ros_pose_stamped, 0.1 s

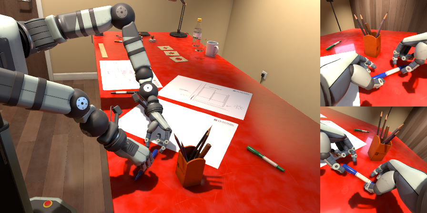R 569 134 31, -5 41 -91, 100 9 -1, 13, tips 13 22 104, 13 57 105, 5 37 63, -9 34 55. L 565 209 33, 7 -71 -70, -100 -9 0, 21, tips 12 -16 104, 12 -63 105, 5 -36 62, -8 -34 55. Camera 845 -316 525, -40 77 -50, 87 50 7
right_pose: {position: {x: 0.5693, y: 0.1335, z: 0.0309}, orientation: {x: -0.658, y: -0.722, z: -0.141, w: 0.161}}
right_gripper: {position: 0.0129}
right_thumb: {thumb_x: 0.0126, thumb_y: 0.0215, thumb_z: 0.1042}
right_index: {index_x: 0.0129, index_y: 0.0574, index_z: 0.1048}
right_middle: {middle_x: 0.0053, middle_y: 0.0367, middle_z: 0.0625}
right_ring: {ring_x: -0.0086, ring_y: 0.0340, ring_z: 0.0554}
left_pose: {position: {x: 0.5655, y: 0.2090, z: 0.0330}, orientation: {x: 0.678, y: -0.623, z: 0.288, w: 0.262}}
left_gripper: {position: 0.0207}
left_thumb: {thumb_x: 0.0125, thumb_y: -0.0163, thumb_z: 0.1043}
left_index: {index_x: 0.0125, index_y: -0.0627, index_z: 0.1052}
left_middle: {middle_x: 0.0054, middle_y: -0.0363, middle_z: 0.0623}
left_ring: {ring_x: -0.0085, ring_y: -0.0337, ring_z: 0.0552}

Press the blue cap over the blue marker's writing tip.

right_pose: {position: {x: 0.5731, y: 0.1360, z: 0.0270}, orientation: {x: -0.658, y: -0.722, z: -0.141, w: 0.160}}
right_gripper: {position: 0.0137}
right_thumb: {thumb_x: 0.0126, thumb_y: 0.0205, thumb_z: 0.1042}
right_index: {index_x: 0.0129, index_y: 0.0594, index_z: 0.1048}
right_middle: {middle_x: 0.0053, middle_y: 0.0367, middle_z: 0.0618}
right_ring: {ring_x: -0.0086, ring_y: 0.0330, ring_z: 0.0555}
left_gripper: {position: 0.0209}
left_thumb: {thumb_x: 0.0120, thumb_y: -0.0159, thumb_z: 0.1042}
left_index: {index_x: 0.0128, index_y: -0.0629, index_z: 0.1050}
left_middle: {middle_x: 0.0054, middle_y: -0.0364, middle_z: 0.0625}
left_ring: {ring_x: -0.0084, ring_y: -0.0338, ring_z: 0.0550}
